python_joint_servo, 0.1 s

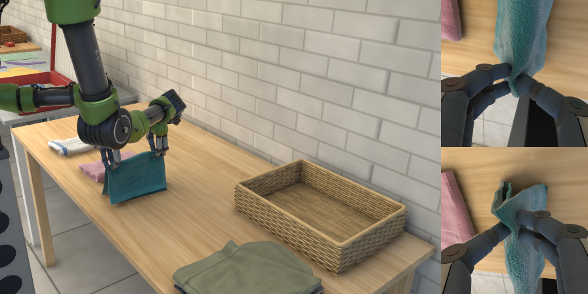R joints -29 6 82 47 -65 109, 449 97 140, 1 19 -98, -2 -98 -19, 3, tips 0 -11 144, 12 9 146, -12 10 146. L joints -26 -24 115 26 -79 112, 282 99 138, 1 19 -98, -1 -98 -19, 3, tips 0 10 143, 12 -11 145, -12 -10 146. Torso joints 820. Base. Camera -262 -1109 777, 59 70 -41, 77 -63 2
right.servo_j([-0.513, 0.105, 1.439, 0.825, -1.143, 1.899])
right.gripper.move(0.003)
right.move_thumb(0.000, -0.011, 0.144)
right.move_index(0.012, 0.009, 0.146)
right.move_middle(-0.012, 0.010, 0.146)
left.servo_j([-0.447, -0.427, 2.010, 0.462, -1.372, 1.962])
left.gripper.move(0.003)
left.move_thumb(0.000, 0.010, 0.143)
left.move_index(0.012, -0.011, 0.145)
left.move_middle(-0.012, -0.010, 0.146)
torso.move(0.820)
base.move(0.000, 0.000, 0.000)

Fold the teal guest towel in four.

right.servo_j([-0.510, 0.101, 1.477, 0.883, -1.150, 1.889])
right.gripper.move(0.000)
right.move_thumb(0.000, 0.014, 0.130)
right.move_index(0.012, -0.011, 0.136)
right.move_middle(-0.012, -0.010, 0.136)
left.servo_j([-0.457, -0.431, 2.071, 0.391, -1.438, 2.011])
left.gripper.move(0.000)
left.move_thumb(0.000, -0.013, 0.131)
left.move_index(0.012, 0.005, 0.137)
left.move_middle(-0.012, 0.010, 0.136)
